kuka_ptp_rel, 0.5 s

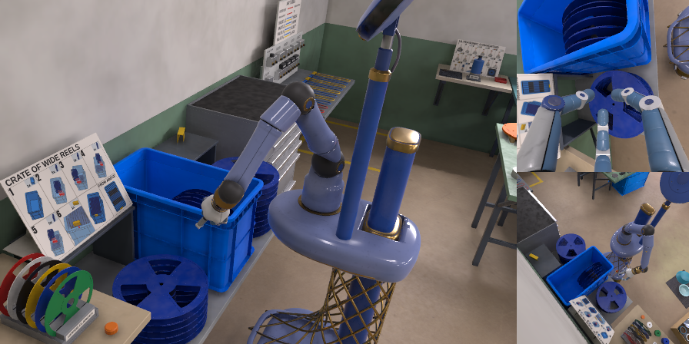R joints -68 33 -6 115 -46 52 -41, 374 271 416, 48 -39 -78, -58 52 -62, 30, tips 0 -23 147, 20 11 147, -20 12 147. Torso joints 591. Base. Camera -183 1425 1293, 29 -83 -47, -92 -37 10

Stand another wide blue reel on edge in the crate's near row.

PTP_REL {A1 -24.17, A2 23.78, A3 -1.46, A4 -2.06, A5 -18.44, A6 5.54, A7 27.54}
GRIP(30.3)
